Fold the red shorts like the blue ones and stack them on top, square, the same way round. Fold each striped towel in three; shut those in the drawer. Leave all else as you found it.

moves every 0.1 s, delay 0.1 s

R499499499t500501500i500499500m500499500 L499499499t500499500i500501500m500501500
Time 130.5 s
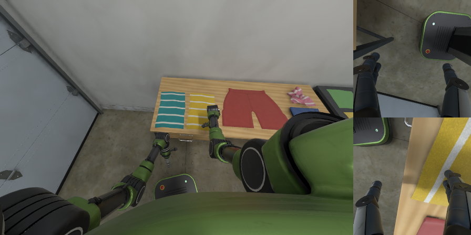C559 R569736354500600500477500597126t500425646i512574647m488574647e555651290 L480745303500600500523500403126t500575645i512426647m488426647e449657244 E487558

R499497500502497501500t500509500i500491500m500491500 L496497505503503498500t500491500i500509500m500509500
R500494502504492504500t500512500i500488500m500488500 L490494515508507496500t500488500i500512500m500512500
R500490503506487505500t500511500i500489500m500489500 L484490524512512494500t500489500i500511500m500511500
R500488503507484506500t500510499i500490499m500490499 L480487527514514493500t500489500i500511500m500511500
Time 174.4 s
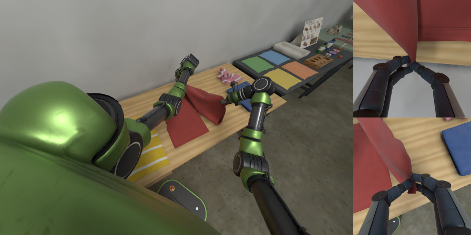C555 R576638374498586551597489522000t500493641i512507644m488507644e572628274 L508655448506587549405520477000t500504643i512491646m488497645e491613344 E534554

R504498500 L503498500500500500500 B498502500
R504499500 B498501500
R502499500 L501498499 B498501500
L501498498
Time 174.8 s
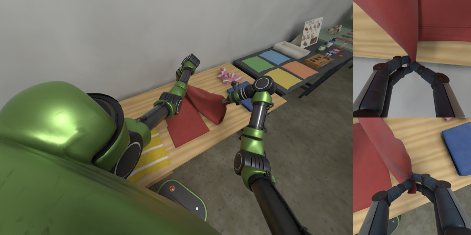C555 R577638374498586551597489522000t500493641i512507644m488507644e573627275 L509655448506587549405520476000t500504643i512491646m488497645e491612344 E534554

hold
hold
hold
L500498499
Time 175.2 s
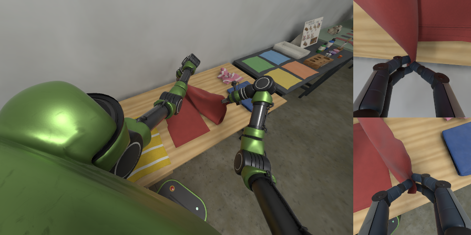C555 R578638375498586551597489522000t500493641i512507644m488507644e573626275 L510655448506587549405520476000t500504643i512491646m488497645e491611345 E534554

hold
hold
hold
hold
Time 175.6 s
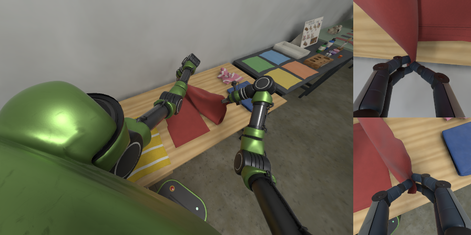C555 R578638374498586551597489522000t500493641i512507644m488507644e573626275 L510655448506587549405520476000t500504643i512491646m488497645e491611345 E534554

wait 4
R488493491501500499500 L494499495499500499500
R475488484502500498500 L489499492498500497500
R464484478502500497500 L484500490498499496500
R460485475502500497500 L483500490498499496500
R460487475503500497500 L483501490497499496500
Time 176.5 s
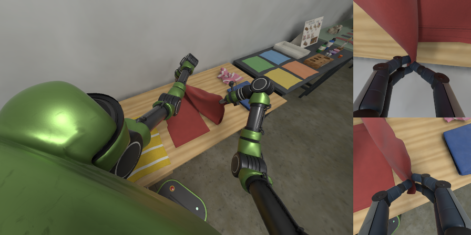C555 R571636371499585552597487522000t500493641i512507644m488507644e570630273 L507655447508588548405522476000t500504643i512491646m488497645e489614344 E534554

R461490475503500497500 L484502491497500496500
R461493475503500497500 L484503491497500496500
R461495475502500497500 L484504491497500496500
R461499475502500497500 L484505491497499496500
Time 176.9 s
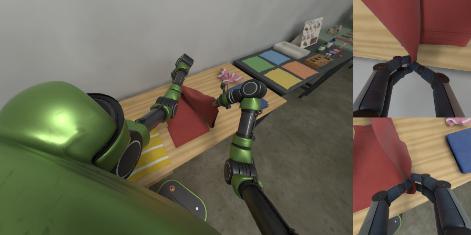C555 R559632363503584555596483522000t500493641i512507644m488507644e563636269 L502656444511589545407525474000t500504643i512491646m488497645e485618342 E534554

R461502475502500497500 L484505491498500496500
R462505476501500496500 L485506491498500495500
R463508476499500496500 L485506491498500495500
R463511476497500495500 L485507492497500495500
